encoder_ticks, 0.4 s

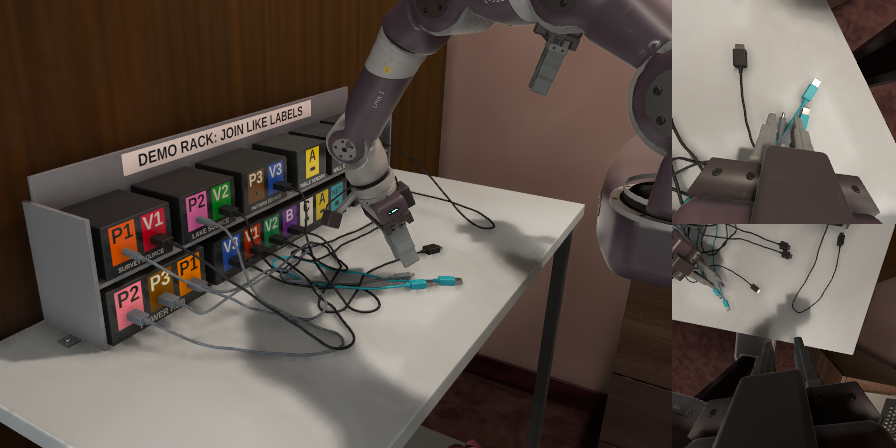R joints 32 -6 18 128 25 33 -73, 333 -300 293, 27 11 -96, 35 -94 -1, 29. L joints -18 55 29 63 32 48 -137, 448 -30 47, -27 -33 -90, -77 64 0, 23. Torso joints 844. Base. Camera 42 852 490, 48 -79 -38, -85 -52 1
2417,1975,2248,3505,2337,2427,1217,29,1844,2672,2376,2763,2415,2593,494,23,844,0,0,2048

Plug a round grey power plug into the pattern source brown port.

2418,1975,2248,3505,2337,2427,1217,29,1855,2723,2368,2724,2413,2593,484,23,844,0,0,2048
